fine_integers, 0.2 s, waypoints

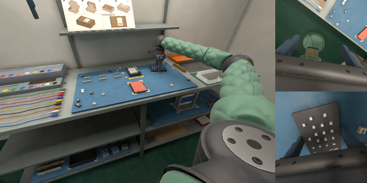R 724 -780 31, 0 0 -100, 82 -58 0, 95. L 641 -27 436, 0 0 -100, 0 -100 0, 110. Base. Camera 128 -61 459, 62 -51 -60, -64 -77 0
72378,-78048,3056,27881,14395,-23,9520,64068,-2683,43600,31401,16,37,11000,0,0,0

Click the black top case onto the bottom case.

72313,-78013,3375,27931,14422,-76,8600,64135,-2684,43562,31429,15,-28,11000,-73,-1,2
